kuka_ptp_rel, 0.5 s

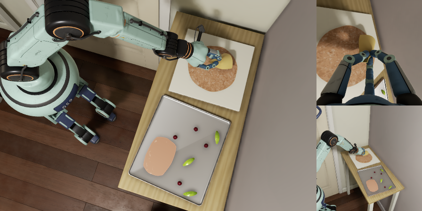R joints -41 30 105 17 -15 40, 500 452 92, 60 51 -61, 79 -48 38, 4, tips 0 -9 148, 9 6 149, -9 7 149. Torso joints 253. Base. Camera 567 -29 1036, -15 20 -97, 82 58 0

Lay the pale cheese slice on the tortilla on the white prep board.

PTP_REL {A1 0.57, A2 3.48, A3 2.60, A4 -3.41, A5 -2.65, A6 3.54}
GRIP(0.0)
